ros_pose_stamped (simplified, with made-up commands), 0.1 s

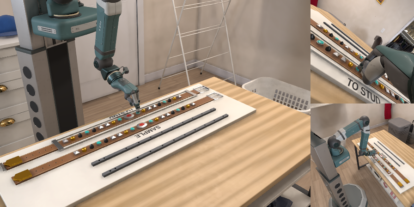R 495 -84 761, 35 -2 -94, 89 -30 34, 0, tips 21 44 80, 17 49 125, 6 43 74. Base. Camera 1165 -977 1382, -48 74 -47, 84 55 0
pose: {position: {x: 0.4949, y: -0.0838, z: 0.7606}, orientation: {x: 0.794, y: 0.581, z: 0.139, w: 0.112}}
gripper: {position: 0.0000}
thumb: {thumb_x: 0.0211, thumb_y: 0.0441, thumb_z: 0.0802}
index: {index_x: 0.0173, index_y: 0.0488, index_z: 0.1249}
middle: {middle_x: 0.0058, middle_y: 0.0435, middle_z: 0.0745}
base: {forward: 0.0000, left: 0.0000, turn_left: 0.000}

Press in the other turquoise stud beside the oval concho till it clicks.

pose: {position: {x: 0.4949, y: -0.0838, z: 0.7605}, orientation: {x: 0.795, y: 0.581, z: 0.135, w: 0.107}}
thumb: {thumb_x: 0.0211, thumb_y: 0.0439, thumb_z: 0.0798}
index: {index_x: 0.0173, index_y: 0.0483, index_z: 0.1244}
middle: {middle_x: 0.0058, middle_y: 0.0433, middle_z: 0.0752}
